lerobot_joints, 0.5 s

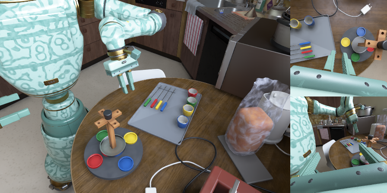R joints 30 48 -35 107 -68 79 -110, 375 -107 262, -22 97 -7, 97 22 11, 110. L joints 76 55 -70 128 103 -119 -65, 443 240 234, 31 8 -95, 13 -99 -4, 20. Torso joints 327. Base. Camera 938 8 648, -65 41 -64, 52 85 1
{"right_j1.pos": 30.1, "right_j2.pos": 47.6, "right_j3.pos": -34.6, "right_j4.pos": 107.4, "right_j5.pos": -68.1, "right_j6.pos": 79.4, "right_j7.pos": -109.8, "right_grip.pos": 100, "left_j1.pos": 75.9, "left_j2.pos": 55.4, "left_j3.pos": -70.5, "left_j4.pos": 128.5, "left_j5.pos": 103.3, "left_j6.pos": -119.1, "left_j7.pos": -64.8, "left_grip.pos": 18, "t1.pos": 327.0, "forward.pos": 0.0, "left.pos": 0.0, "turn_left.pos": 0.0}

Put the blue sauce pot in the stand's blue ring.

{"right_j1.pos": 30.1, "right_j2.pos": 47.6, "right_j3.pos": -34.6, "right_j4.pos": 107.4, "right_j5.pos": -68.1, "right_j6.pos": 79.4, "right_j7.pos": -109.8, "right_grip.pos": 100, "left_j1.pos": 59.0, "left_j2.pos": 74.2, "left_j3.pos": -65.5, "left_j4.pos": 130.0, "left_j5.pos": 74.9, "left_j6.pos": -93.8, "left_j7.pos": -82.3, "left_grip.pos": 18, "t1.pos": 327.0, "forward.pos": 0.0, "left.pos": 0.0, "turn_left.pos": 0.0}
